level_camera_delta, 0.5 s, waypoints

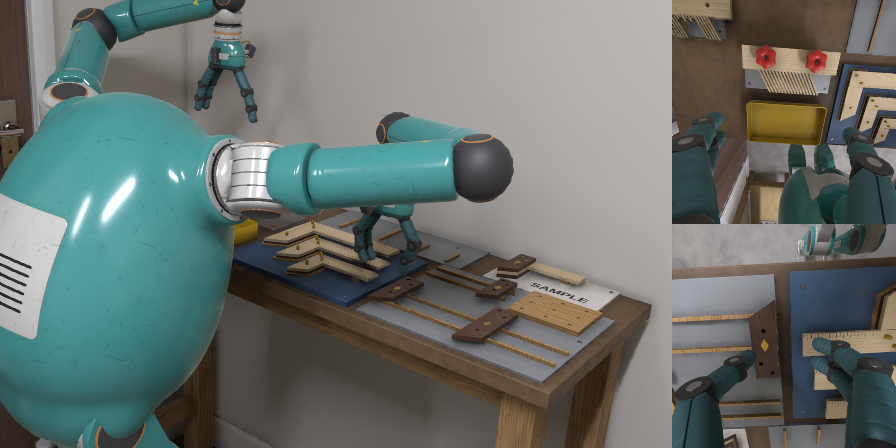R 121 582 1435, -2 100 -1, -78 -1 62, 61, tips 0 -40 146, 12 39 147, -12 38 147. L -210 403 1793, 0 100 0, 79 0 -61, 126, tips 0 75 145, 12 -74 147, -12 -74 147. Base. Camera 640, 2 34 94, 100 -5 0

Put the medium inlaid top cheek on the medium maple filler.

R521520482500500500484t500508500i500494500m500493500 L500500500
